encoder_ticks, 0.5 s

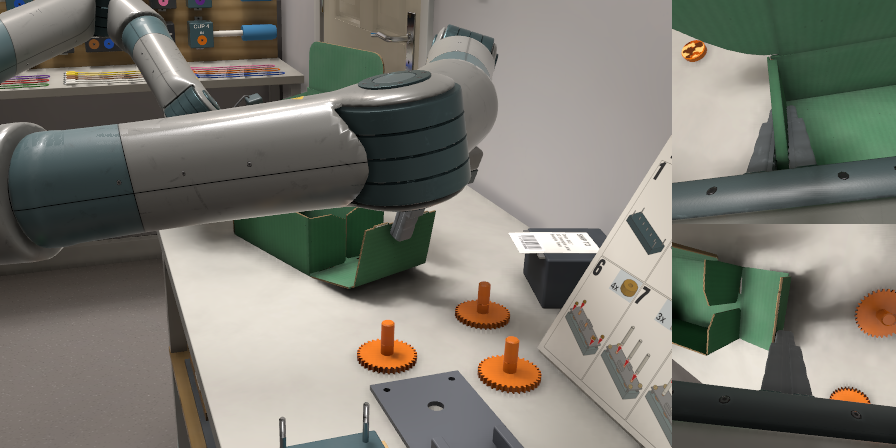R joints 103 39 -97 89 -65 78 -141, 650 -162 102, -5 34 -94, 14 -93 -35, 0. L joints 108 34 -121 127 46 -76 112, 645 183 25, 67 10 -74, 14 -99 -1, 9. Torso joints 528. Base. Camera 63 -997 501, 47 81 -36, 87 -50 1
3214,2492,943,3059,1309,2935,447,0,3278,2440,667,3489,2570,1183,3318,9,528,0,0,2048

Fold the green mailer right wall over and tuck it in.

3216,2431,988,3063,1379,2870,506,25,3273,2435,662,3491,2557,1174,3324,6,527,0,0,2048
